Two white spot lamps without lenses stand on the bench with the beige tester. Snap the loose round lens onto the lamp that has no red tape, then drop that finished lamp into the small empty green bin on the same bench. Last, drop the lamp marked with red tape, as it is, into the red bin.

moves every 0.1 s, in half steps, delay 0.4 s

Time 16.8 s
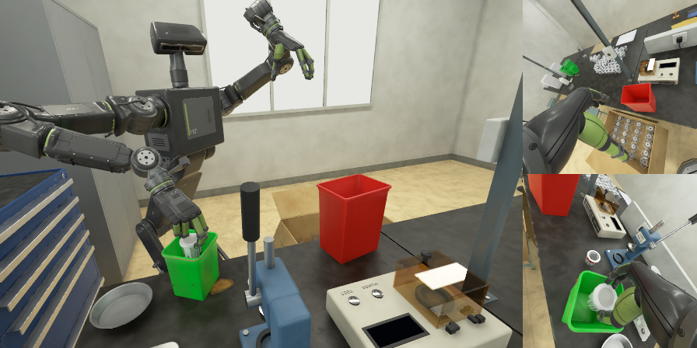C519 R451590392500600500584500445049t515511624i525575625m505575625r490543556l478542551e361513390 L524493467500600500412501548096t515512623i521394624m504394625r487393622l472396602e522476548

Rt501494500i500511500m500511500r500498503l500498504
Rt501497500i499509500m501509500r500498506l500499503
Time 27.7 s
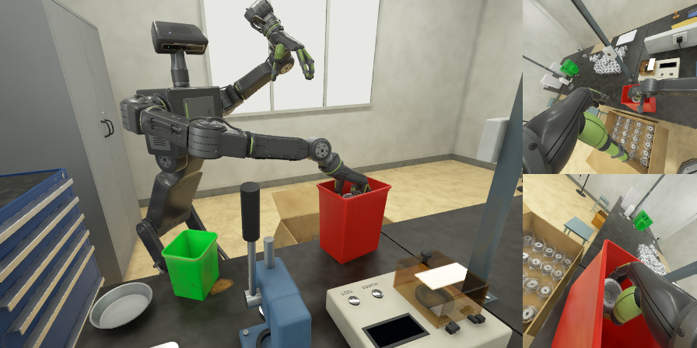C519 R567592431511599498598489518039t515520624i524574625m505572625r490543556l478542551e465529412 L524493468500600500412500548096t515512623i521394624m504394625r487393622l472396602e522475548

hold
hold
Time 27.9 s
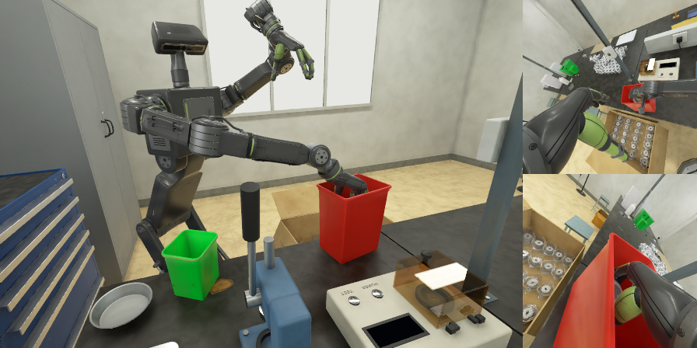C519 R567594431512599498598489517039t515520624i524574625m505572625r490543556l478542551e465528413 L524493468500600500412501548096t515512623i521394624m504394625r487393622l472396602e522475548

hold
hold
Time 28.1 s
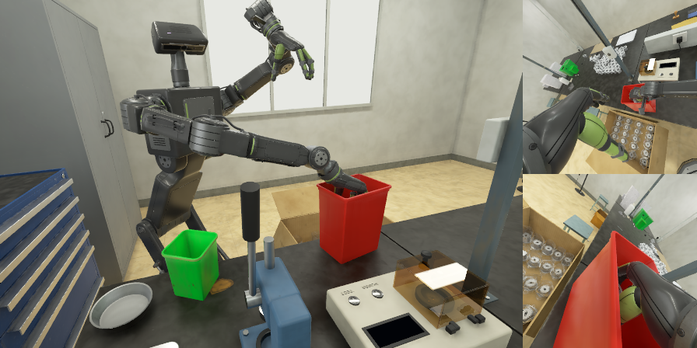C519 R567594431512599497598488517039t515520624i524574625m505572625r490543556l478542551e466528413 L524493468500600500412501548096t515512623i521394624m504394625r487393622l472396602e522475548

R494496500
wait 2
R497498503
hold
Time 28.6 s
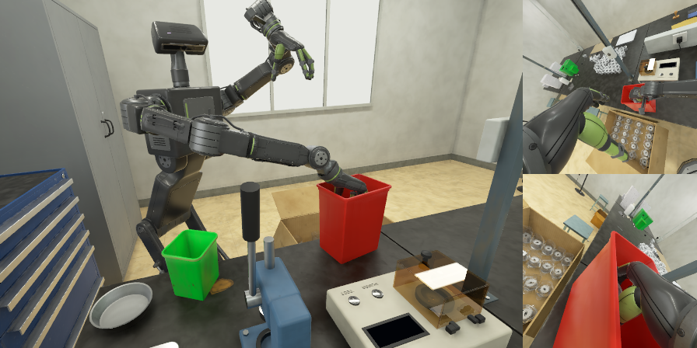C519 R566594431512599497598488517039t515520624i524574625m505572625r490543556l478542551e465528412 L524493468500600500412501548096t515512623i521394624m504394625r487393622l472396602e522475548

Rt502534489i497480495m501482494
Rt500512498i499493499m501494499
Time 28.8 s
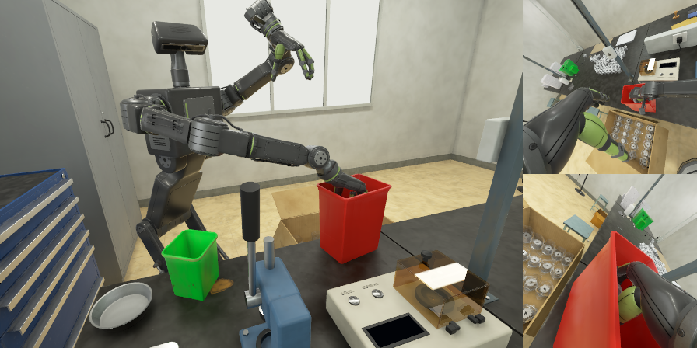C519 R566594430512599497598488517039t515520624i524574625m505572625r490543556l478542551e465528412 L524493468500600500412501548096t515512623i521394624m504394625r487393622l472396602e522475548

R497496501t500499500i500501500m500501500
Rt500497500i500503500m499503500
Rt500496500i500505500m499505500
